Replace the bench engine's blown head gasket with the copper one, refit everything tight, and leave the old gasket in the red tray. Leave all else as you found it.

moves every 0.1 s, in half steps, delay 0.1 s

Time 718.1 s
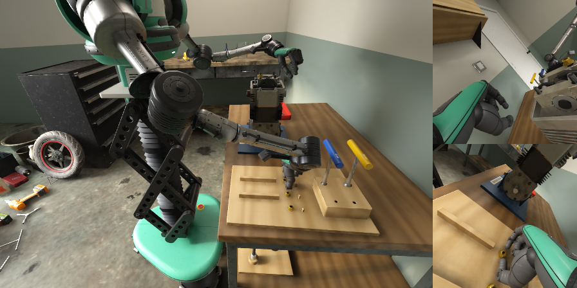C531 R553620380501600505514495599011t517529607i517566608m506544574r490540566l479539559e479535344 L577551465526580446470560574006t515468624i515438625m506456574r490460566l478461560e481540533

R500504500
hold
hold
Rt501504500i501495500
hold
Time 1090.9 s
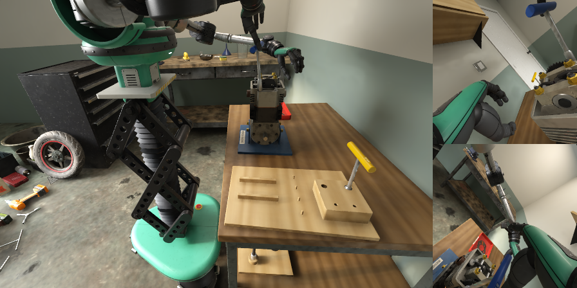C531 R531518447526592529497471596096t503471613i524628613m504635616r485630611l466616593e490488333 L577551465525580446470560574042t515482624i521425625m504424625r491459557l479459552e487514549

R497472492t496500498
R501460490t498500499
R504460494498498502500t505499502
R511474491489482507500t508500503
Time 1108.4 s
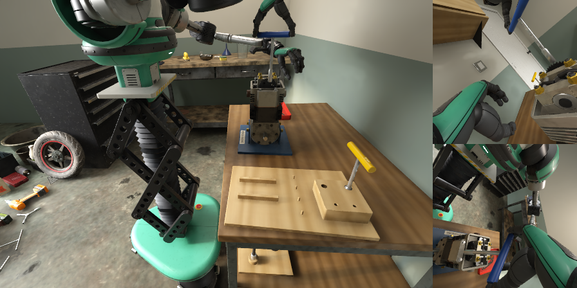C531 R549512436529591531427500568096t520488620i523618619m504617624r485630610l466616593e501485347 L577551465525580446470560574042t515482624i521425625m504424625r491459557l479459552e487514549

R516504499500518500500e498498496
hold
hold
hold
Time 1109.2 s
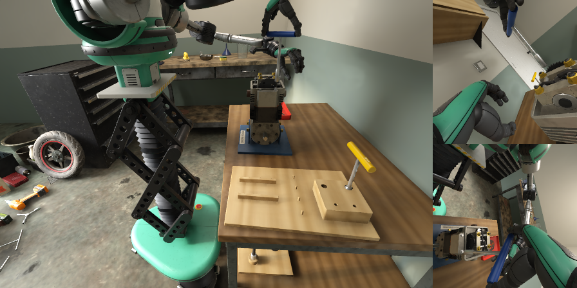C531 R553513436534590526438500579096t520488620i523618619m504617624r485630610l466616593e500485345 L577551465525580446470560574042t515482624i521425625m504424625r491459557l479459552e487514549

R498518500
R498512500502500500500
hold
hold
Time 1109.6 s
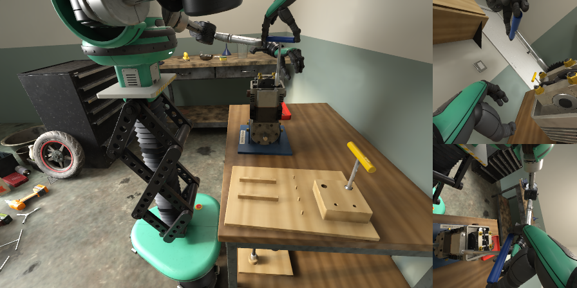C531 R553516436534590528438499578096t520488620i523618619m504617624r485630610l466616593e500487345 L577551465525580446470560574042t515482624i521425625m504424625r491459557l479459552e487514549

hold
R502502500
R502504500500500502500
R502506500
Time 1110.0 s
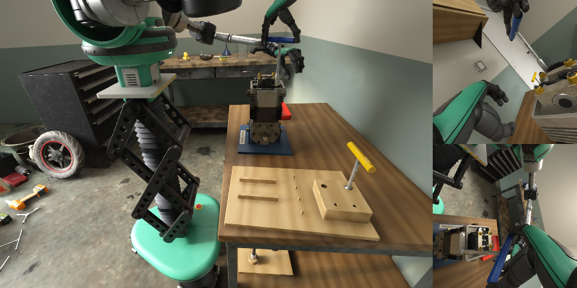C531 R553517436534590528438499579096t520488620i523618619m504617624r485630610l466616593e500488345 L577551465525580446470560574042t515482624i521425625m504424625r491459557l479459552e487514549

R500506500
R498506500
R498504500
R498502500
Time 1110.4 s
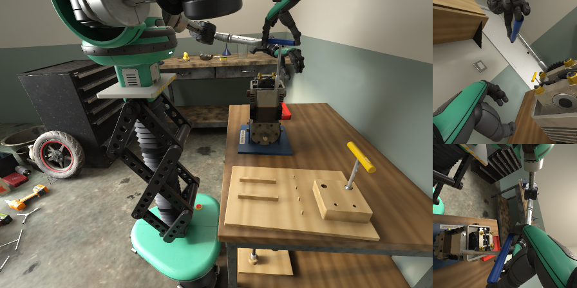C531 R554518436533590528438498579096t519489621i523618619m504615625r485630610l466616593e500488345 L577551465525580446470560574042t515482624i521425625m504424625r491459557l479459552e487514549

R500504500
hold
hold
R500502498498500500500
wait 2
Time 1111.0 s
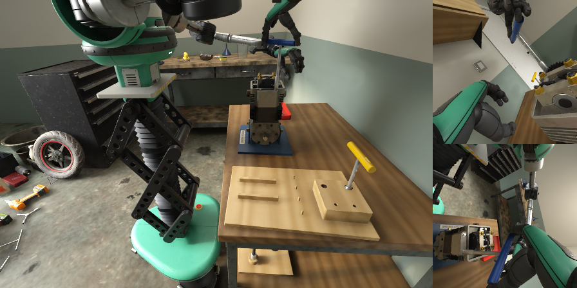C531 R553519436533590528438498579096t519487620i523618619m504616625r485630610l466616593e500488345 L577551465525580446470560574042t515482624i521425625m504424625r491459557l479459552e487514549

R500498500
R500494500
R500492500
hold
hold
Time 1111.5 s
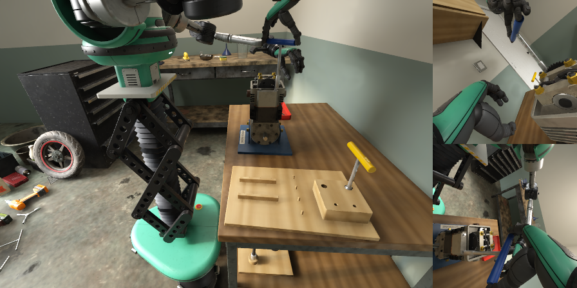C531 R554518436533590528438499579096t519487620i523618619m504616625r485630610l466616593e500488345 L577551465525580446470560574042t515482624i521425625m504424625r491459557l479459552e487514549

R498500500
R498502500
R500504500
R500504498
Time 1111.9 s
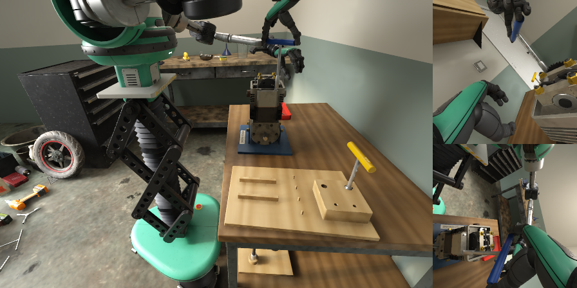C531 R553518436533590528438499579096t519487620i523618619m504616625r485630610l466616593e500488345 L577551465525580446470560574042t515482624i521425625m504424625r491459557l479459552e487514549

R500504498
hold
hold
R500498500
R500494500
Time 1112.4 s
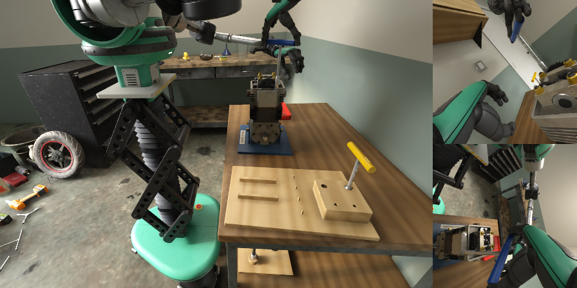C531 R553519436533590528438499579096t518487620i523618619m504616625r485630610l466616593e500488345 L577551465525580446470560574042t515482624i521425625m504424625r491459557l479459552e487514549

R498492502
hold
hold
R498500500
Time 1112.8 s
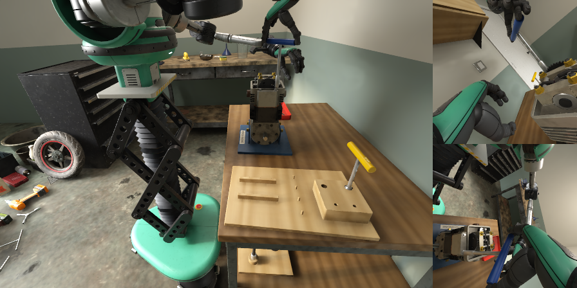C531 R553518436533590528438499579096t519487620i523618619m504616625r485630610l466616593e500488345 L577551465525580446470560574042t515482624i521425625m504424625r491459557l479459552e487514549

R498502500
R500504500
R500504498
R500504500
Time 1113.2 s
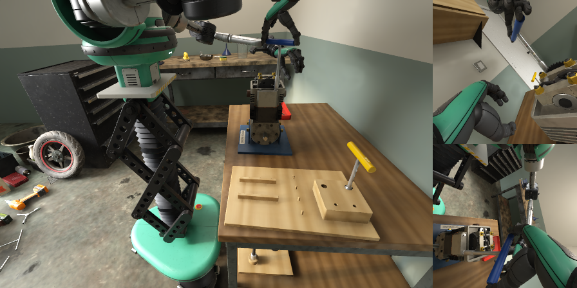C531 R553518436533590528438499579096t519487620i523618619m504616625r485630610l466616593e500488345 L577551465525580446470560574042t515482624i521425625m504424625r491459557l479459552e487514549

hold
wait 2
R500498500
R500494500e500490500
R500492500
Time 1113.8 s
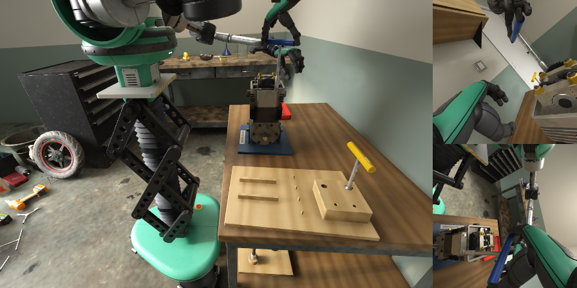C531 R553518436533590528438499579096t519487620i523618619m504616625r485630610l466616593e500488345 L577551465525580446470560574042t515482624i521425625m504424625r491459557l479459552e487514549

hold
R498498498
R498500500
R498502500
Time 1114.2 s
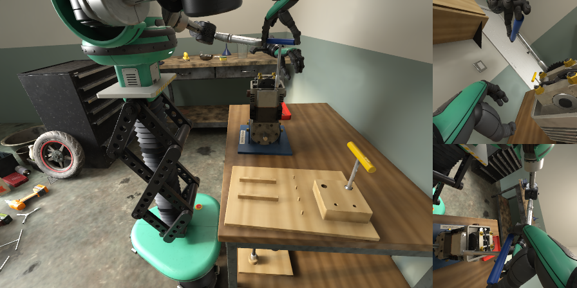C531 R553518436533590528438499579096t519487620i523618619m504616625r485630610l466616593e500487345 L577551465525580446470560574042t515482624i521425625m504424625r491459557l479459552e487514549

R500504500
R500504500
R500504500
hold
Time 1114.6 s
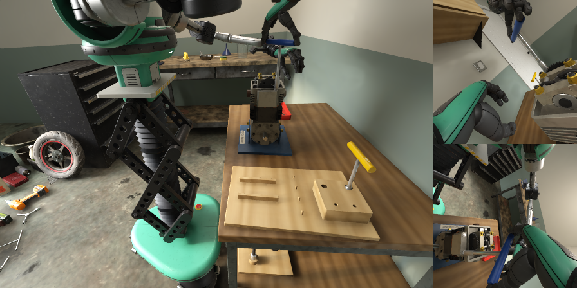C531 R553519436533590528438499579096t518487620i523618619m504616625r485630610l466616593e500488345 L577551465525580446470560574042t515482624i521425625m504424625r491459557l479459552e487514549

hold
R500498498
R500492498
R498492500
hold
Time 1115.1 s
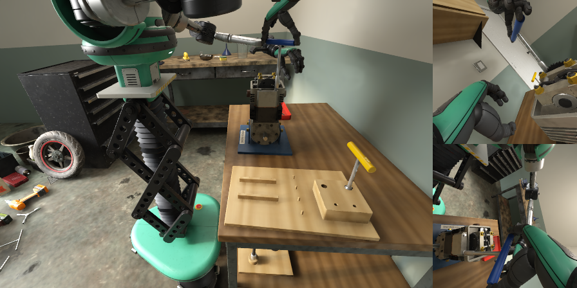C531 R553518436533590528438499579096t519487620i523618619m504616625r485630610l466616593e499488345 L577551465525580446470560574042t515482624i521425625m504424625r491459557l479459552e487514549

R498498500
R498500500
R500502500
R500504500
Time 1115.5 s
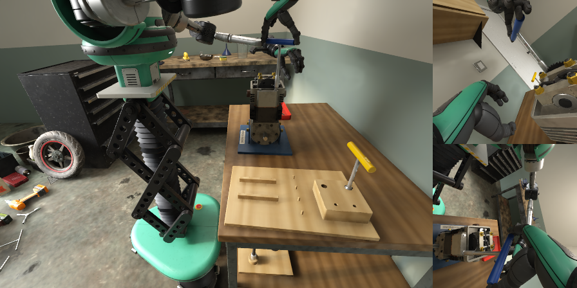C531 R553518436533590528438499579096t519487620i523618619m504616625r485630610l466616593e499488345 L577551465525580446470560574042t515482624i521425625m504424625r491459557l479459552e487514549

R500504498
R498504498
hold
hold
